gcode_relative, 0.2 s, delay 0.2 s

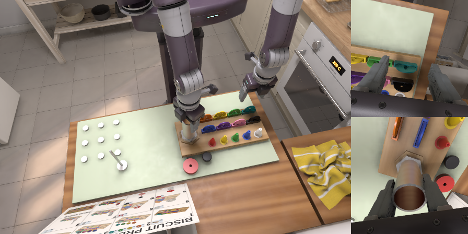R 460 -90 132, 1 -1 -100, 87 49 0, 46. L 387 173 117, -12 0 -99, 1 100 0, 69. Base. Camera 824 -169 776, -53 5 -85, 19 98 -6

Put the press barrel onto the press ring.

T1 G91 G1 X-0.7 Y-0.4 Z1.0 A0.1 B0.1 C-21.8 S38.9
